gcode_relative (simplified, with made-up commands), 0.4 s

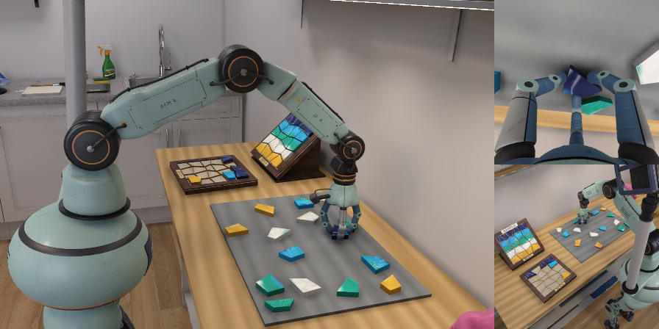R 613 -60 26, 1 -1 -100, 38 93 0, 38, tips 0 -26 147, 24 14 147, -24 14 147. Base. Camera 49 -1074 654, 26 90 -36, 96 -27 1

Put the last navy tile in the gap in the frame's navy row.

G91 G1 X-3.2 Y10.5 Z25.8 A0.5 B-0.2 C-2.9 S22.2
M100 (thumb) 0.0 1.1 -0.5
M100 (index) -1.6 -1.0 -0.9
M100 (middle) 1.6 -1.0 -0.5
